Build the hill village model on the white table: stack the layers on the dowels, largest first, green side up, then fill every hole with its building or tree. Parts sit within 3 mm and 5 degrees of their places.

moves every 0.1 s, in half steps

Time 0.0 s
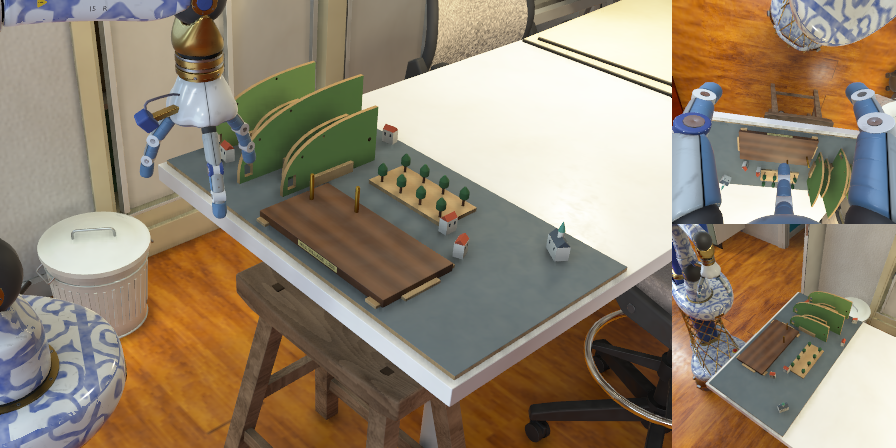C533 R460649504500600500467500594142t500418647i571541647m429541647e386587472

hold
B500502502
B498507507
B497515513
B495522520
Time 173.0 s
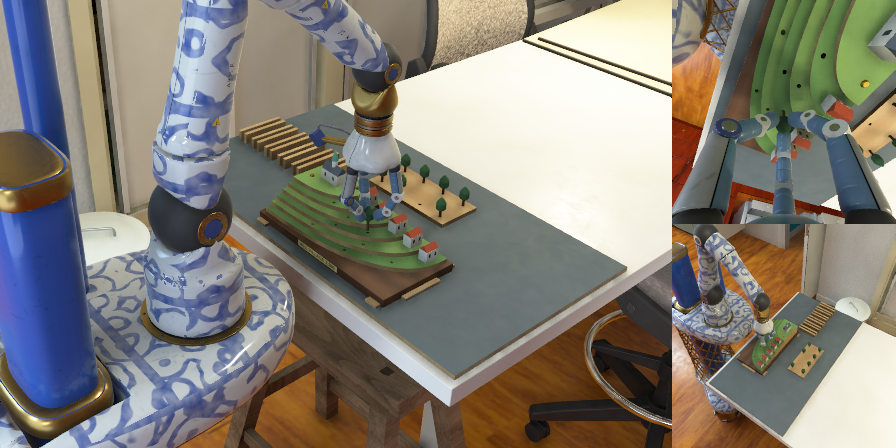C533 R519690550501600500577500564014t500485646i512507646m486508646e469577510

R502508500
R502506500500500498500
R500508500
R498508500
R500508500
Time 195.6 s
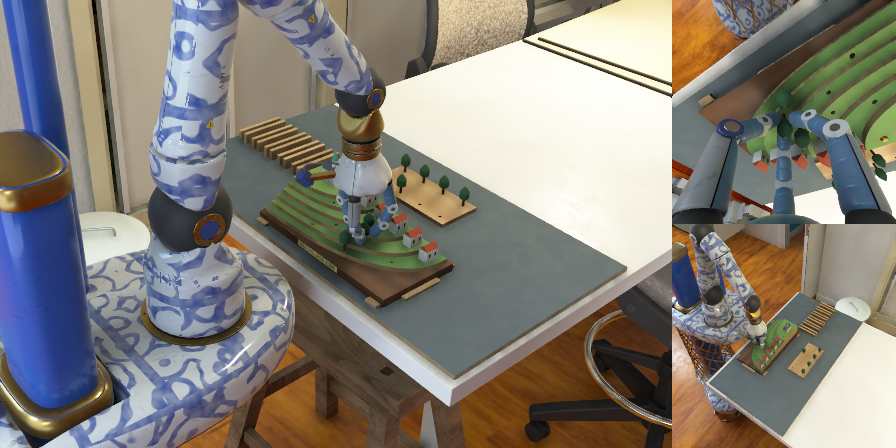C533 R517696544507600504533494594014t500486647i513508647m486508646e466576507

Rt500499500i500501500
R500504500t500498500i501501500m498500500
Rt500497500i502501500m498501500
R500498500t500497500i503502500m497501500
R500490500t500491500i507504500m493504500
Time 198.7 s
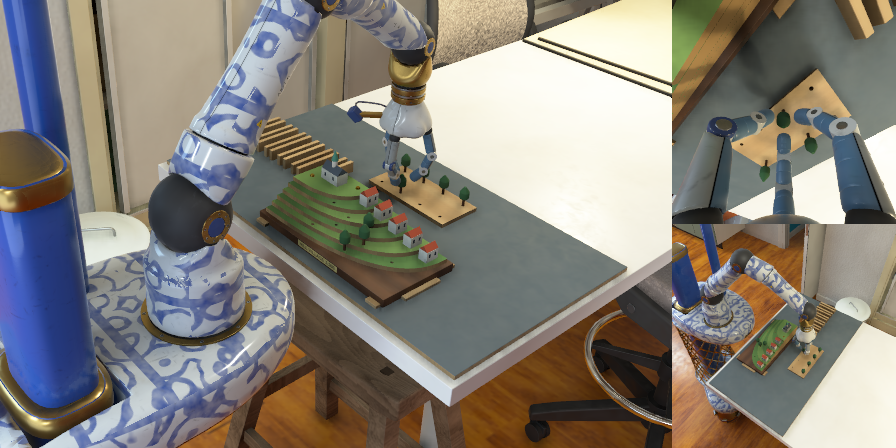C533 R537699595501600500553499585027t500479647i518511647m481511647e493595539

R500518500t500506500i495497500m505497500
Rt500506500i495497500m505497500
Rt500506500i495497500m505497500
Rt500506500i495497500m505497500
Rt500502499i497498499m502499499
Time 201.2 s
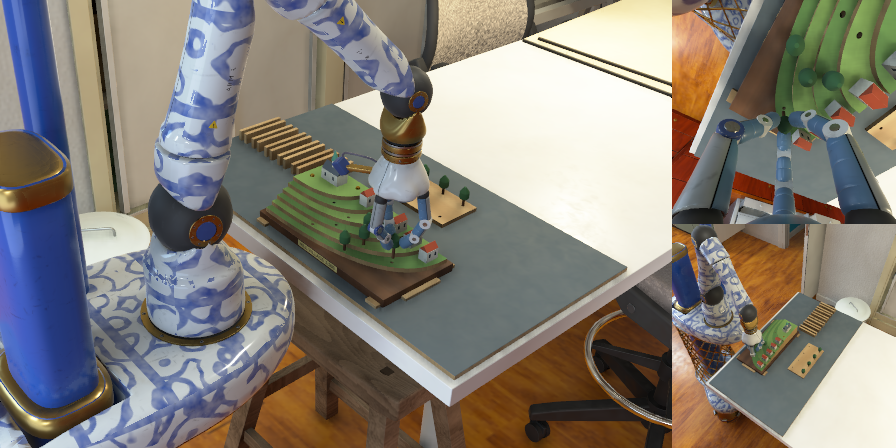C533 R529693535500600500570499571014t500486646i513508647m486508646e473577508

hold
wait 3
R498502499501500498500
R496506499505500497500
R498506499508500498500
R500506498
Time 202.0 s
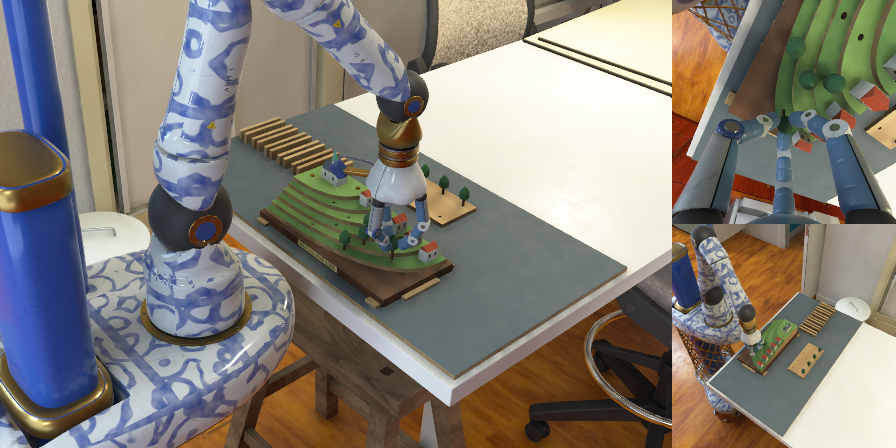C533 R528694535502600503570496571014t500486646i513508647m486508646e472577507

R500508500502500500500
R500508502
R500508500
R500506500
R500506500
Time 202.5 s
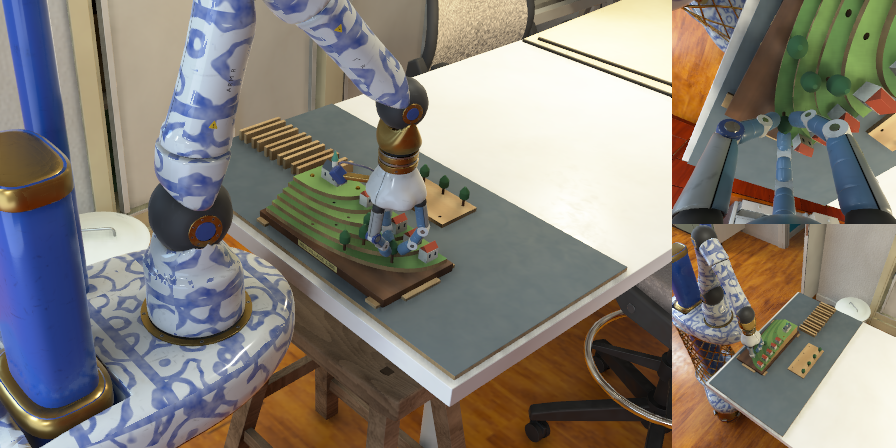C533 R528696535502600504570496571014t500486646i513508647m486508646e473578508

R500506500
hold
hold
R500500500
hold
Rt500502499i496498498m503497498
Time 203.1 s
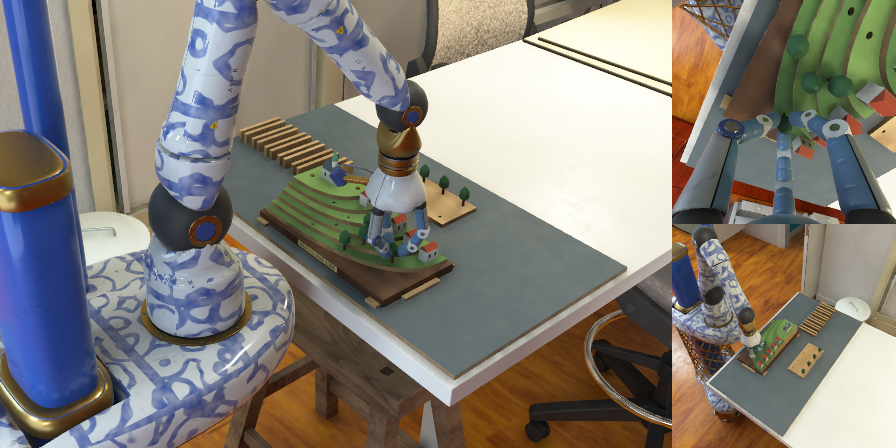C533 R529697535502600504570495571014t500486646i513508647m486508646e474578508

R500500500t500501500i499499500m501499500
R500502500t500499500i501500500m500501500
Rt500499500i501501500m499501500
Rt500498500i502501500m498501500
Rt500497500i502501500m498501500
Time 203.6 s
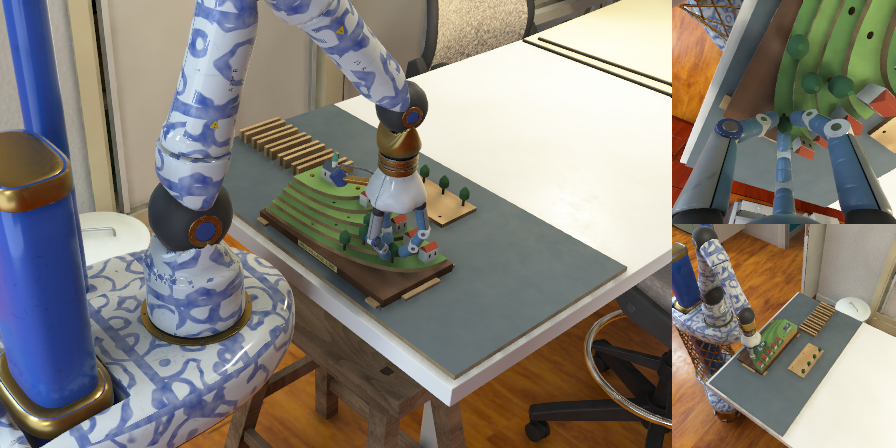C533 R529697535502600504570495571018t500484647i515509647m484509647e474578508

R500498500t500494500i505503500m495503500
R500492500t500490500i509505500m492505500
R500482502t500491500
R507466513i505503500
R519454526
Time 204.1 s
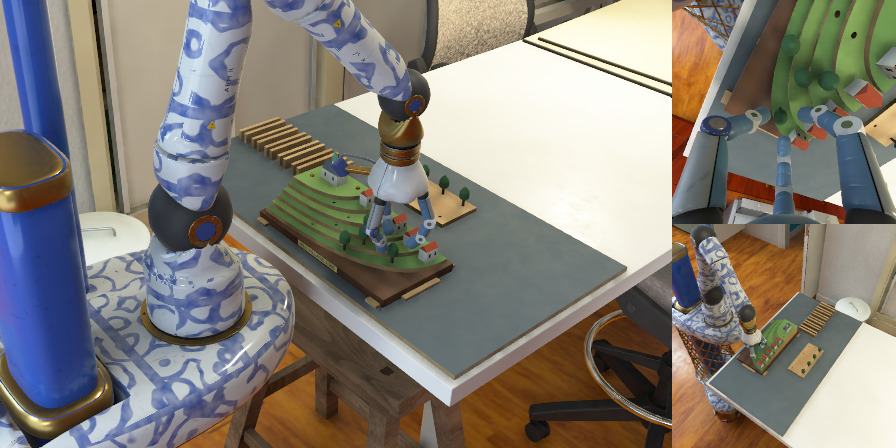C533 R530692536502600504570495571037t500473647i523513647m477514647e472577508

R536456551498498500500
R549466572
R559478586498498500500
R562488590498498500500
R562496591
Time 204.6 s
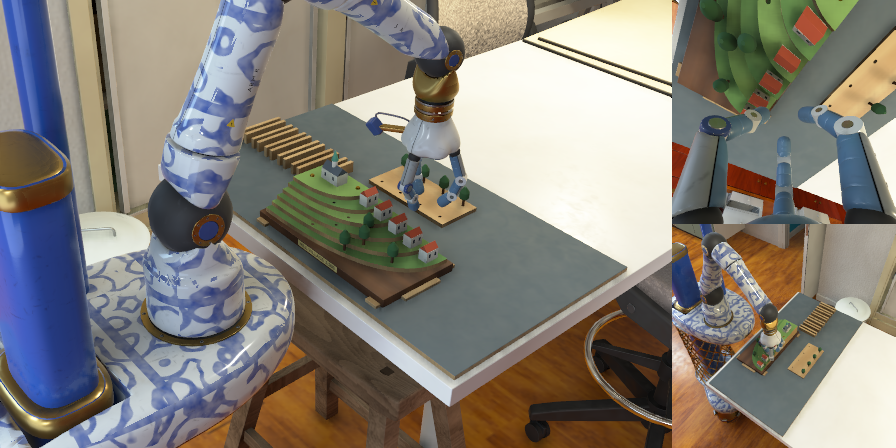C533 R544684556501600502569498572038t500473647i523514647m476514647e482581516

R562500591500498500500
R560506590500496500500
R559512588500496498500
R556520583500498498500
R549528572500498498500
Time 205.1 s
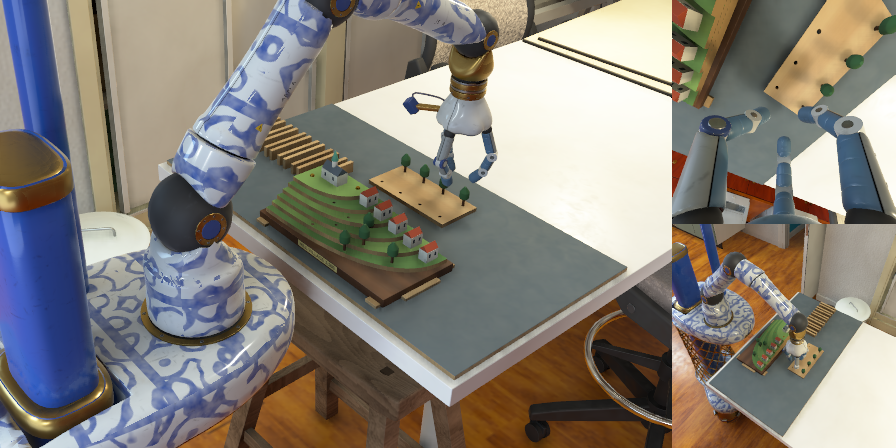C533 R560687579500600500568500574038t500473647i523514647m476514647e498594532

R538532552
R522530531
R512520514
R505508505
hold
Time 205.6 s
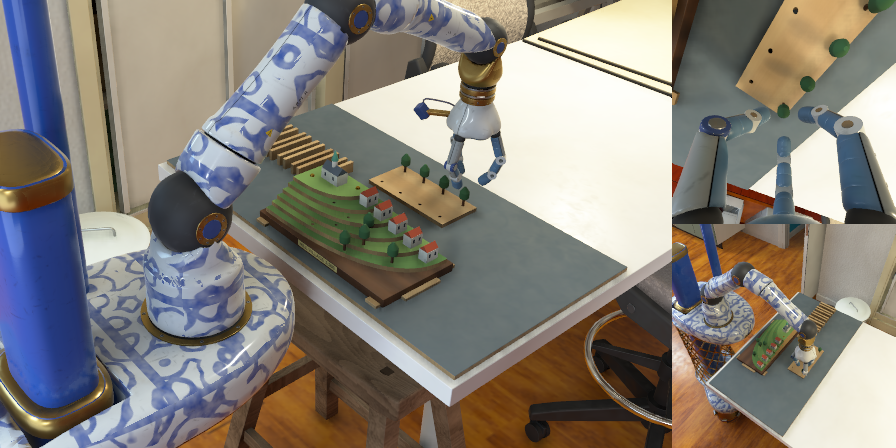C533 R565693585501600500567499574038t500473647i523514647m476514647e504602538

R500500500500500500500
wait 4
R500516498t500503500i497498500m503498500
R500534498t500505500i495497500m505497500
R500538500500502502500t500505500
R500532500t500505500i495497500m505497500
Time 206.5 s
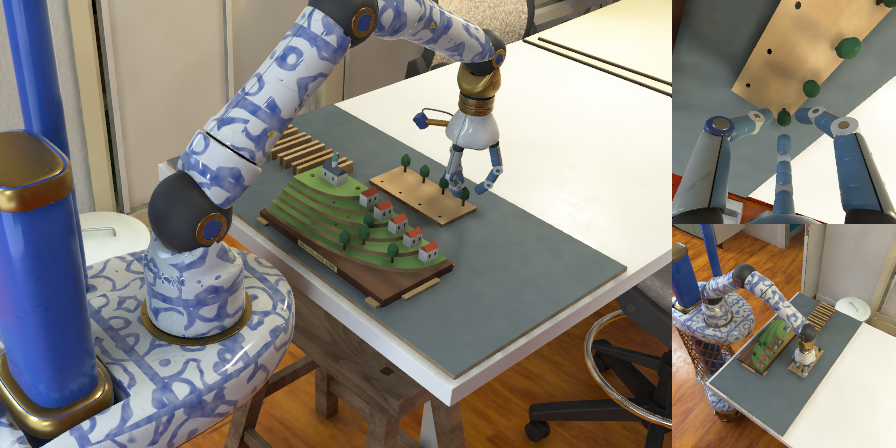C533 R564698585500600500568500574030t500477647i520511647m480512647e505604539

R500518500500500500500t500505500i495497500m505497500
R500506500t500505500i495497500m505497500
Rt500505500i495497500m505497500
Rt500505500i494497500m505497500
Rt500505500i494497500m505497500
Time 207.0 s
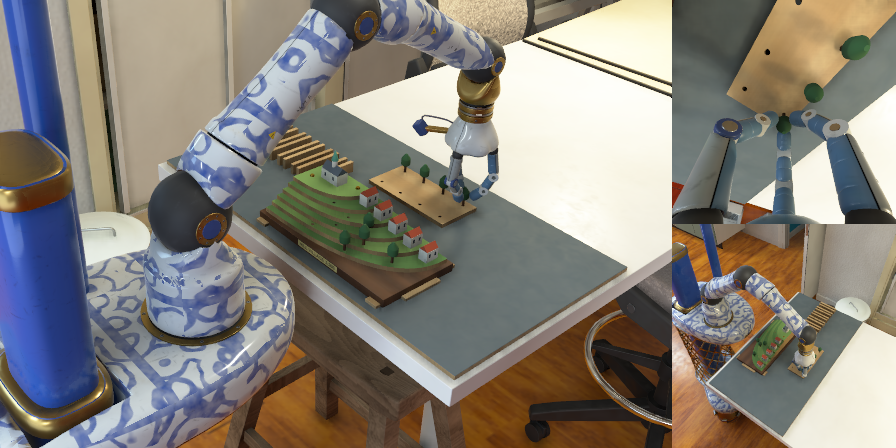C533 R565701585500600500568500574016t500484647i513508648m486508647e506605540

R500496498t500502499i497498498m503498498
R498478499t500503497i495497496m505497496
R495456497
R486434493t500504498
R474422488m504498498
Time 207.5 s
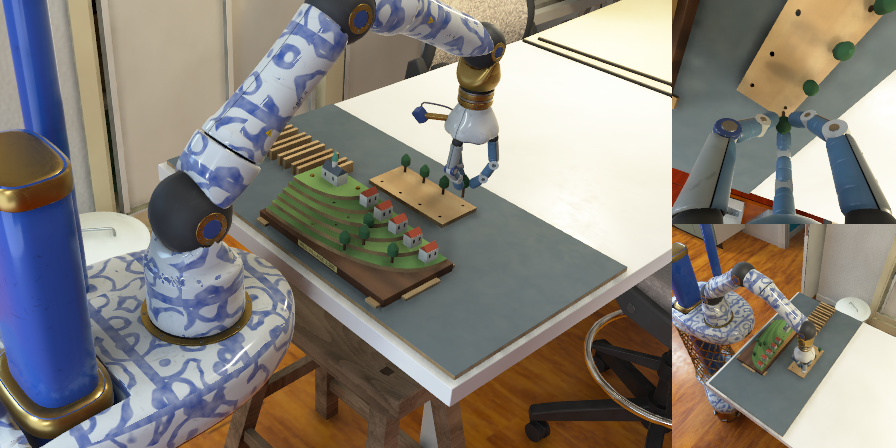C533 R563692585501600500568499574014t500485646i512507647m487507646e503601537

R452422481
R433430474500498500500
R417448465
R408466462499498502500
R403482459499498502500
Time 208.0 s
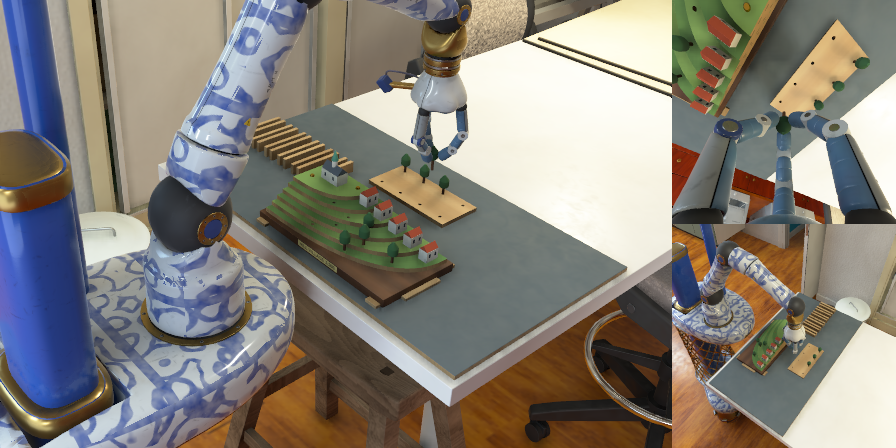C533 R545677577501600501567499574014t500485646i512507647m487508646e487586527

R401492459
R398498458499498502500
R398500458
R401504459499498502500
R401510459498498500500
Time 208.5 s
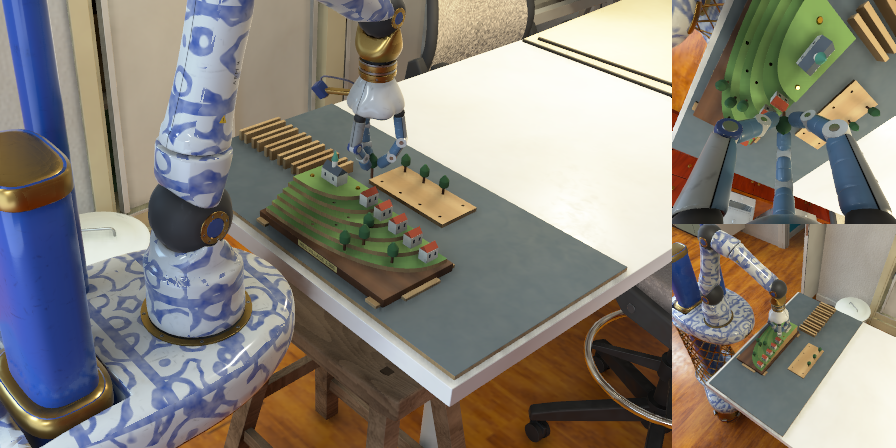C533 R518676567501600501566499575014t500485646i512507647m487508646e469577513

R403522461498496500500
R412534462
R432546470
R453552479
R475546490
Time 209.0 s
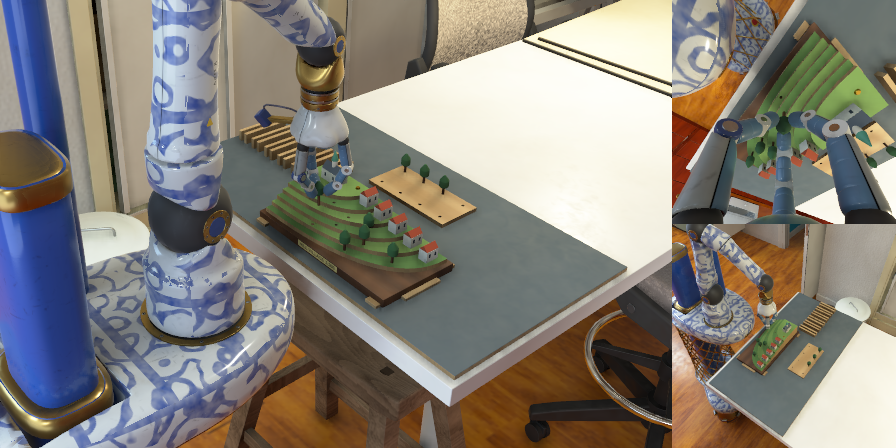C533 R498686558501600500564499577014t500485646i512507647m487508646e459576505

R489532497
R498518499
R500508500
hold
hold
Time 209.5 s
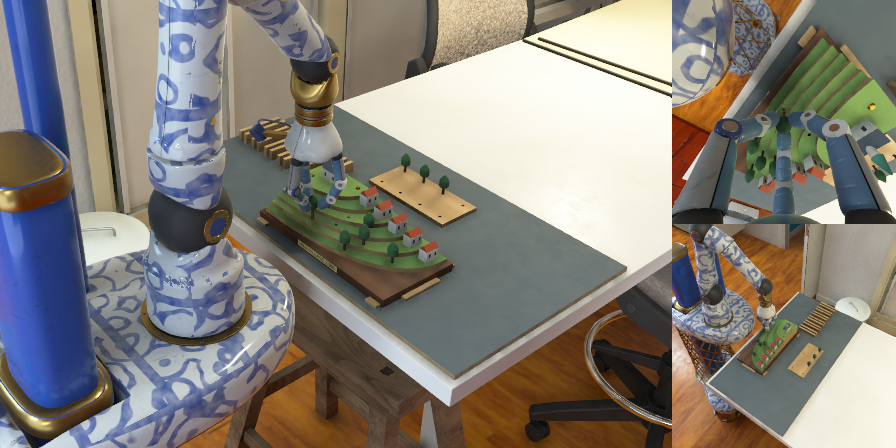C533 R497691558501600500564500577014t500485646i512507647m487508646e461576507

hold
Rm504498499
hold
Ri496496498
hold
hold
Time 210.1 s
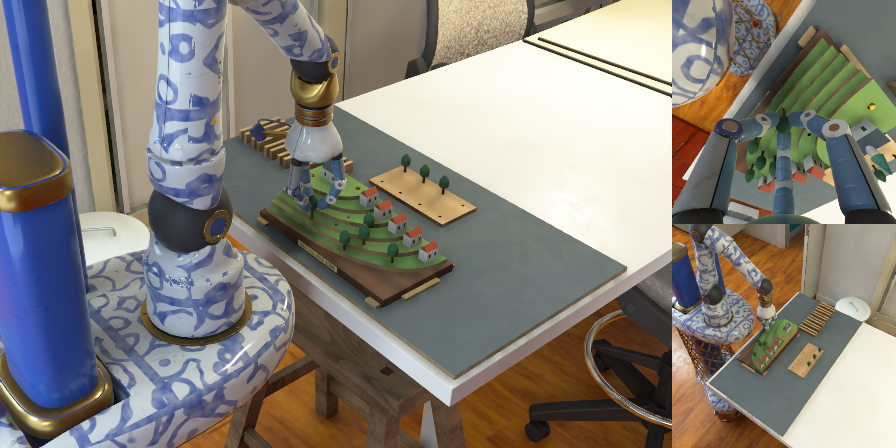C533 R497691558501600500564500577014t500485646i513507647m487508647e461576507

R498506500498500500500
R498512500496500501500
R500512502
R502510500
R502508500
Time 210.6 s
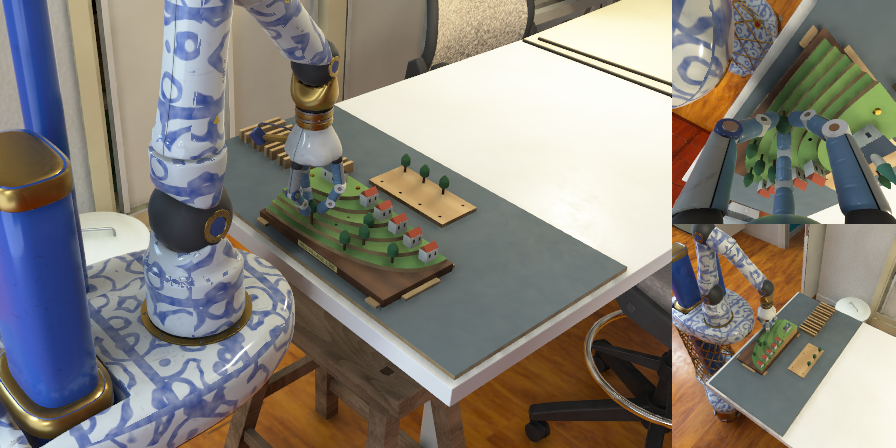C533 R497693558500600498564501577014t500485646i513507647m487508647e463576509

R500506500
R500508500
R500508500
R500506500i496498499m504497498
hold
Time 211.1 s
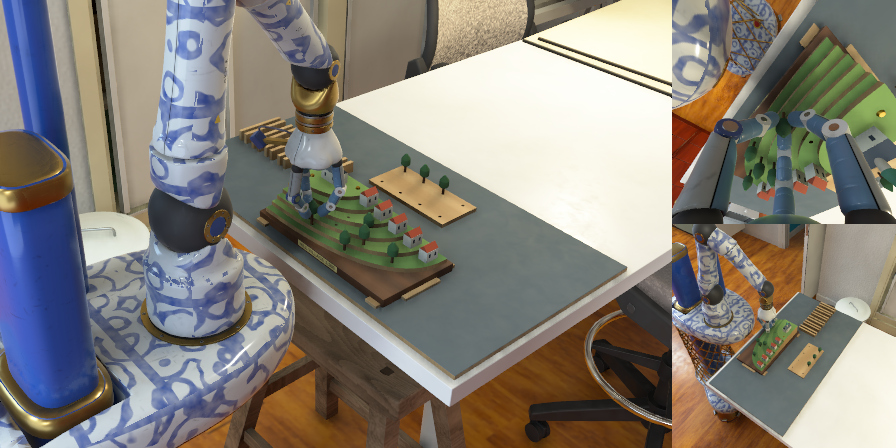C533 R497694558501600498564501577014t500485646i513506647m487508647e464576510

hold
R500494498500500498500
R500488498
R500488500501500498500
R500492500501500496500
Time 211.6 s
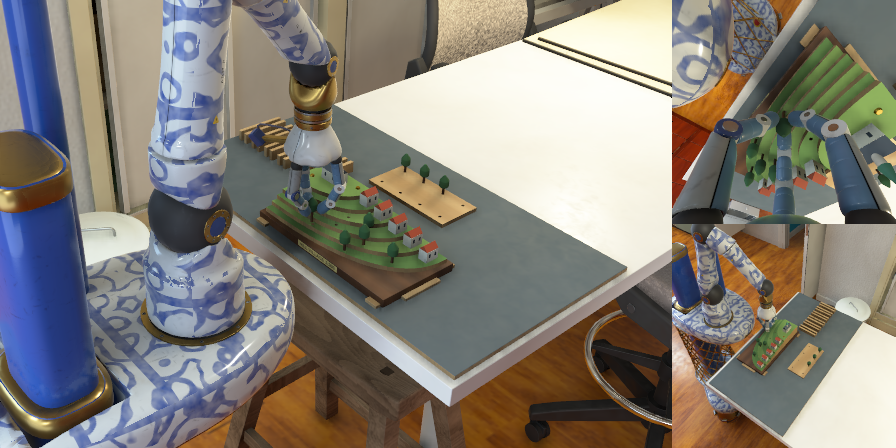C533 R497693558502600498564500577014t500485646i513507647m487508647e462576508

R500494500i495498498m504496498
hold
hold
hold
hold
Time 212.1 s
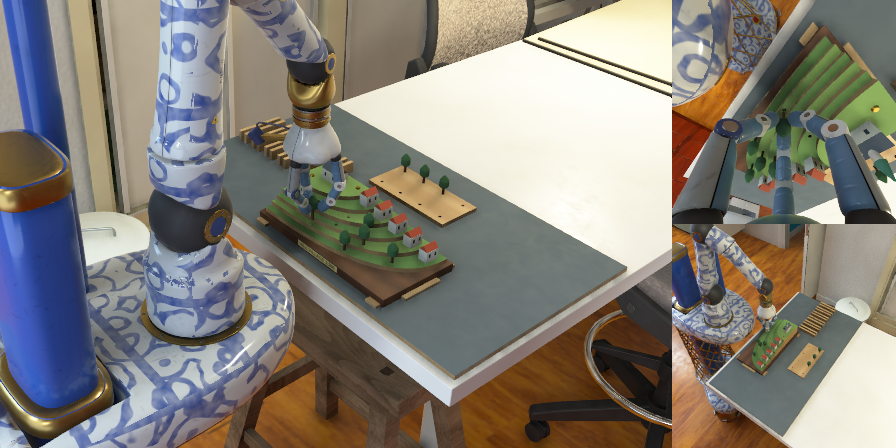C533 R497692558503600498564499577014t500485646i513507647m486508647e461576508

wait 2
R500506500501500498500
R498512500503500497500
R500512500
R502508500
R502506500
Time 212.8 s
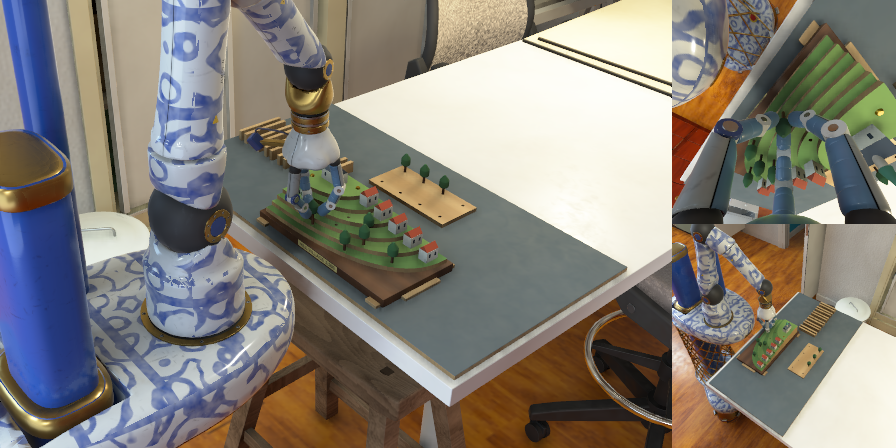C533 R497694558505600500564497577014t500485646i512507647m486508647e462576508

R500506500
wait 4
R500500500
hold
hold
R500502500t500502500i498499499m502498499
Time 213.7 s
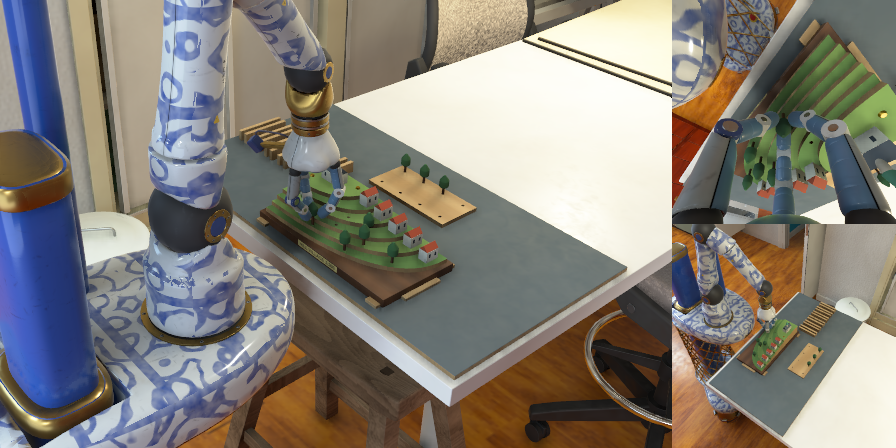C533 R497695558505600500564497577014t500485646i512507647m486508647e463576509

R500506500t500501500i499500500m501500500
Rt500499500i501501500m499501500
R500502500t500498500i502501500m499501500
Rt500497499m498501499
Rt500497500i503501500m497501500
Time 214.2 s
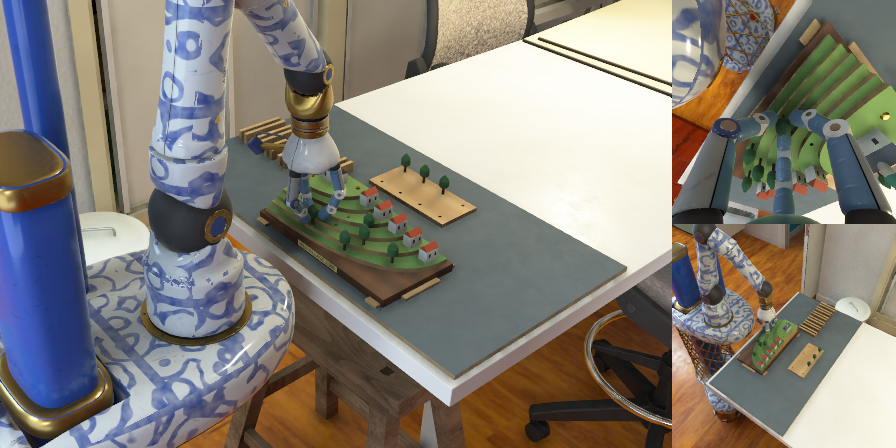C533 R497696558505600500564497577019t500482647i514508647m485509647e463576510

R500492500t500492500i508505500m493504500
R500482500t500492500i509505499m492505500
R507464504t500493500
R519448512
R542442527500502502500m499501500
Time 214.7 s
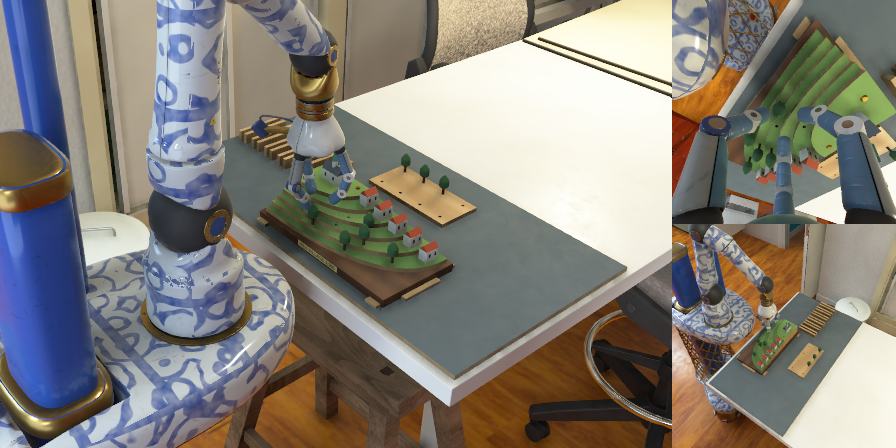C533 R500687560505600500564497577038t500473647i523513646m477514647e461576506

R564446541500504502500
R583460551498506500500
R591474557498506500500
R596484560500506502500
R596492560502506501500
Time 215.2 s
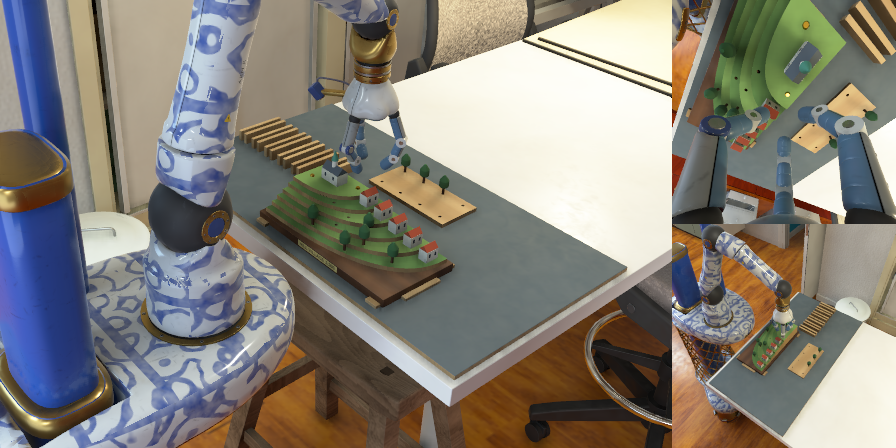C533 R522679574502600499568499573038t500473647i523513646m477514647e472579517

R596502560502506500500
R596508562500506500500
R596518562500506500500
R591530559502506500500
R581542552502506500500
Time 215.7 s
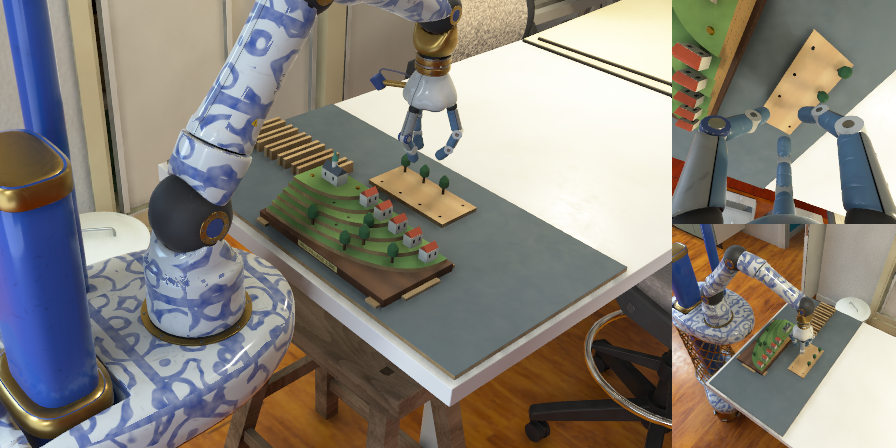C533 R547683589500600499572501569038t500473647i524513646m477514647e491591534

R569550542501506498500
R549550529
R527542518
R513526509
R505512503502500500500
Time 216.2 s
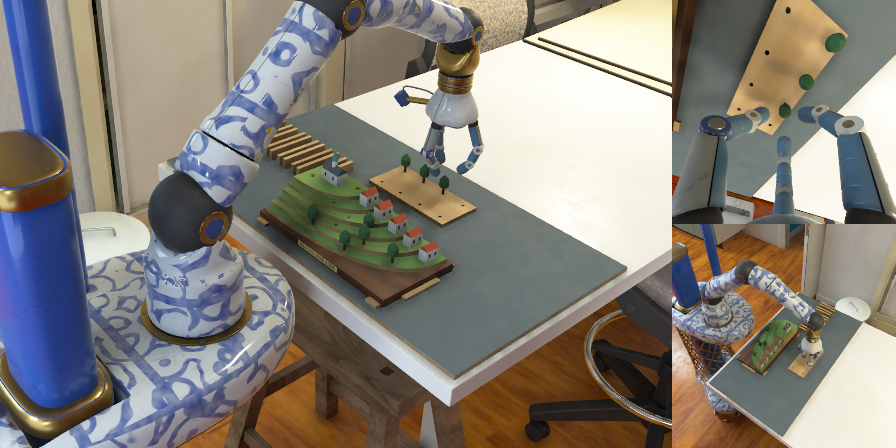C533 R556693595501600499574500568038t500473647i524513646m477514647e501602542

hold
hold
hold
hold
hold
R500516500t500505500i496498500m505497500
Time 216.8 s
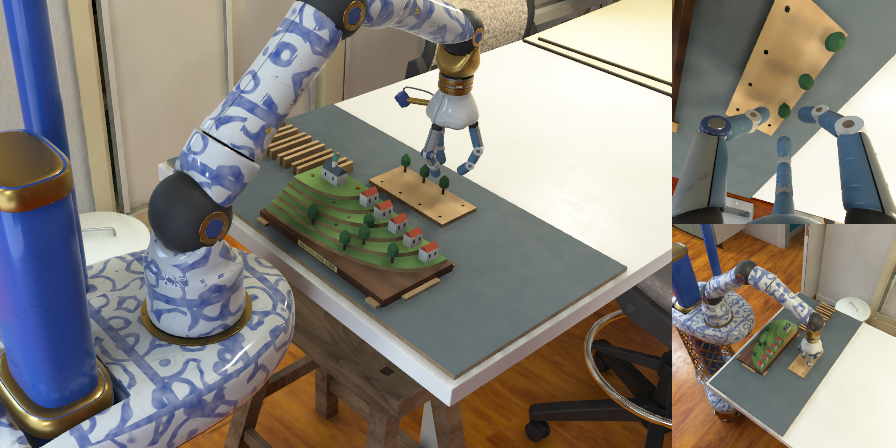C533 R557693595501600500574500568038t500473647i523513646m477514647e501602542

R498532500502500501500
R500536500t500505500i496498500m505497500
R500530500t500505500i496498500m505497500
R500518500t500505500i496498500m505497500
Rt500505500i496498500m505497500
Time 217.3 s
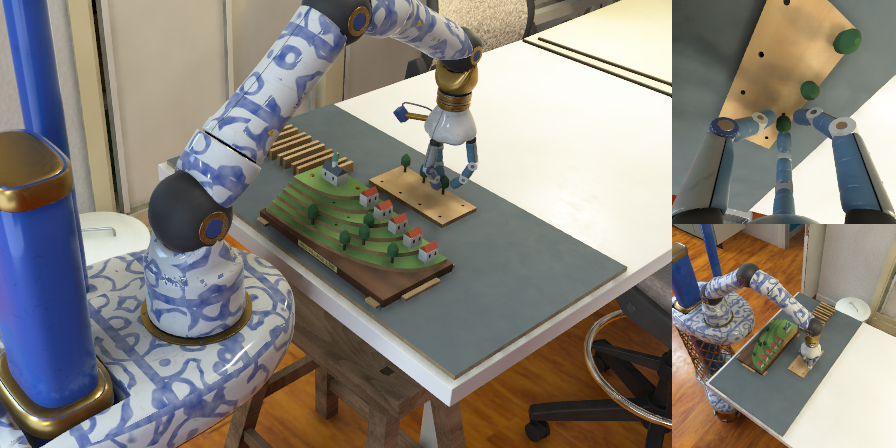C533 R556701595500600501574500568022t500481647i518510647m484509647e503605543

Rt500505500i496498500m505497500
Rt500505500i496498500m505497500
R500500500t500505500i496498500m505497500
R500496500t500501500i499499500m502499499
R500480498t500503498i495497498m505497497
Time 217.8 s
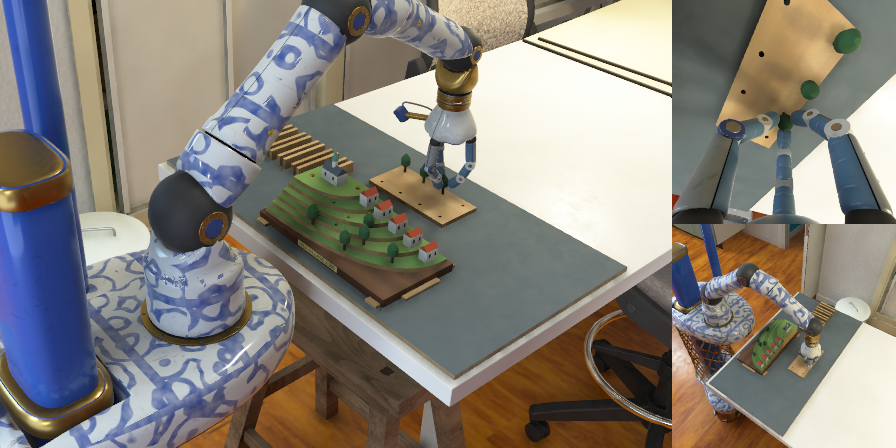C533 R556700595500600501574499568015t500485648i515509647m488507648e503605543

R497460497i495497497
R489440490
R479426483500502500500
R464422470500504500500i496498498
R452426458498504500500
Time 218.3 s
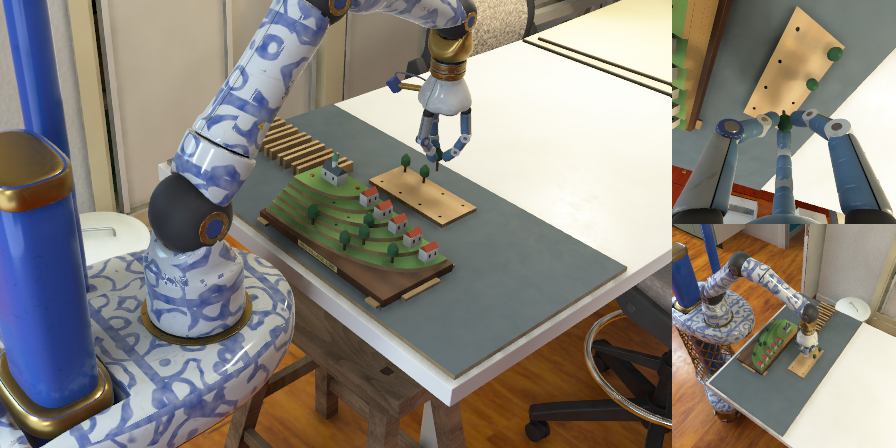C533 R550683590501600501575499566014t500485647i514508646m488507647e496596537

R442440449498504500500
R431456441498506500500
R424472437498506500500
R424486435499506502500
R423500433499506502500
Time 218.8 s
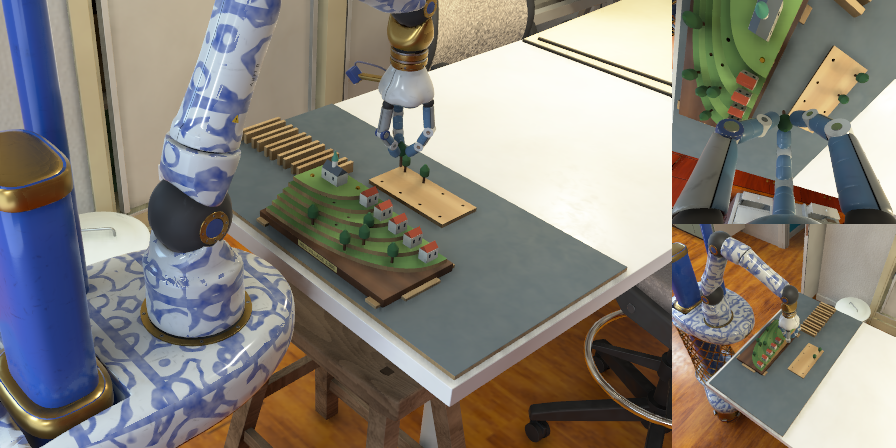C533 R532674574501600501578498562014t500485647i514508646m488507647e479582522

R421508433499508502500
R424516435498508500500
R429526440498506500500
R445538452499504502500
R461544467
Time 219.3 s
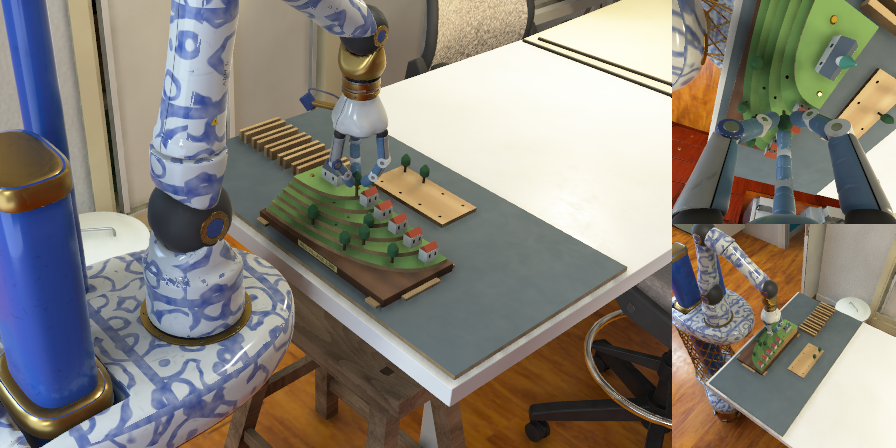C533 R514681559501600501581498558014t500485647i514508646m488507647e466576509

R479538483499502502500
R490528492
R497516497
hold
R500502500
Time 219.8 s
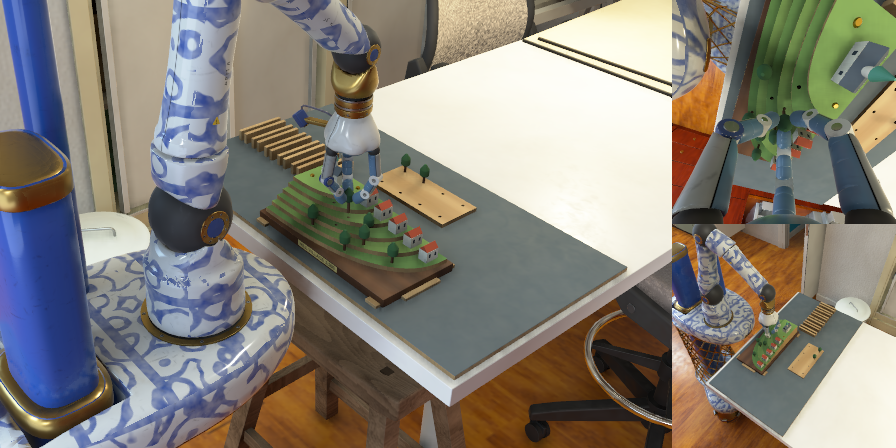C533 R512686558501600500582500558014t500485647i514508646m488507647e466577510

hold
hold
hold
hold
R502502500504500501500
R501504498509500502500
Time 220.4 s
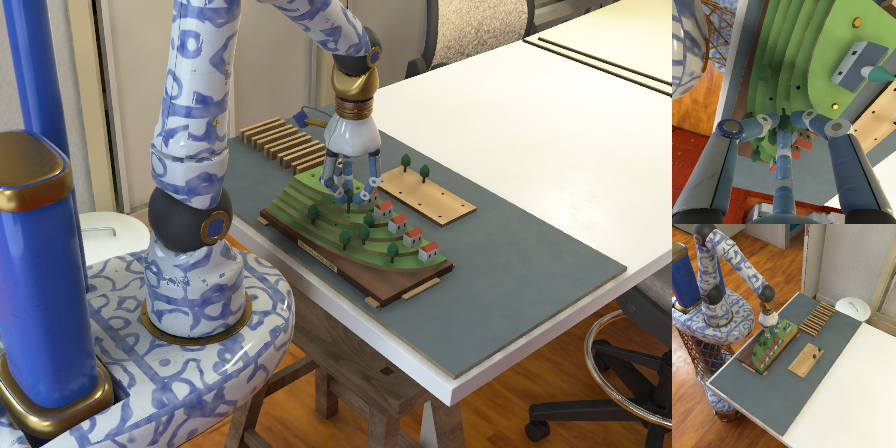C533 R512687558500600502582499558014t500485647i514508646m488507647e466577510

R501506498507500502500
R501508498505500503500
R501510498
R501508498502500501500
R502506500
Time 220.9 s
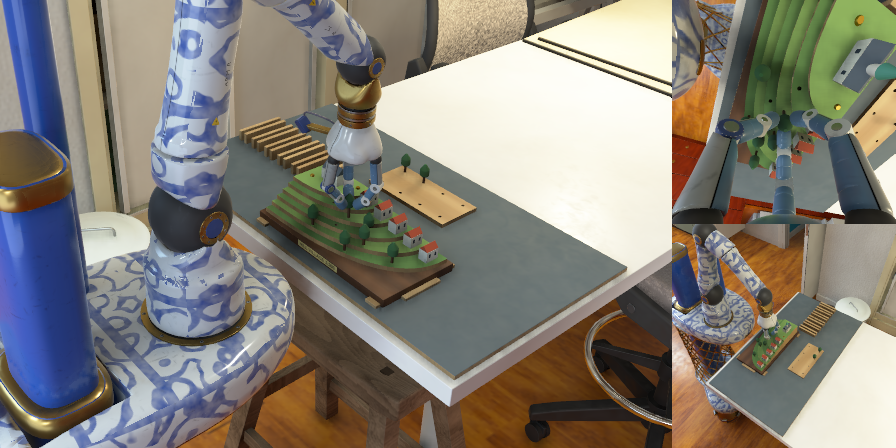C533 R512689557498600506582498557014t500485647i514508646m488507647e467577510

R500506500
R500506500
R500506500
R500504500
hold
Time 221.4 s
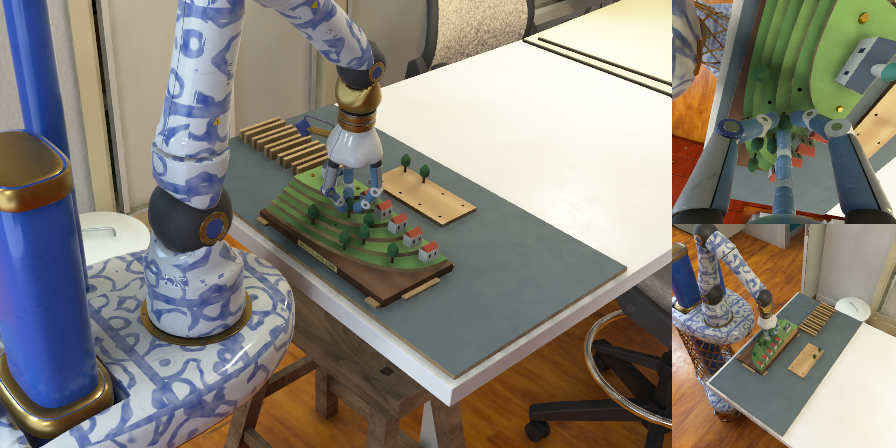C533 R512691557498600506582498557014t500485647i514508646m488507647e468577510

hold
R500500500i497498499m503498498
R500502500t500501500i499499500m501499500
Rt500499500i501500500m499500500
Rt500498500i501501500m499501500
Rt500498500i502501500m498501500
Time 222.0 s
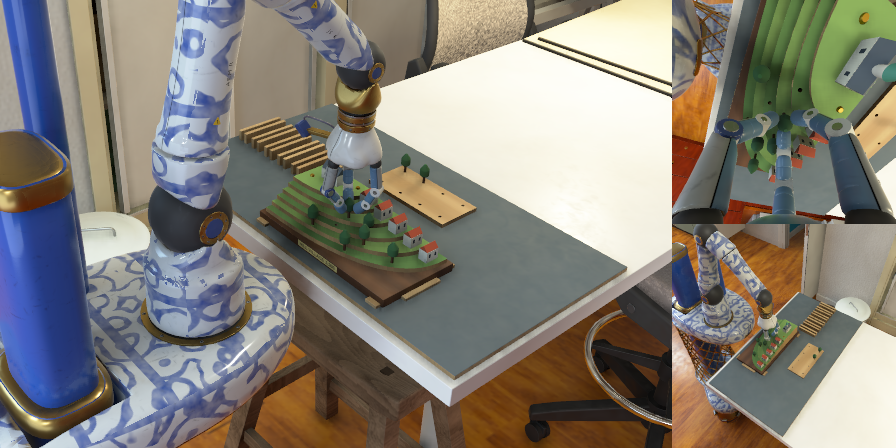C533 R512691557498600506582498557016t500484647i516509647m487507647e468577510

Rt500497500i502502500m498502500
R500492500t500494500i505503500m494504500
R502482501t500490500i509505500m490506500
R509464510i506504500
R519452524i503502500
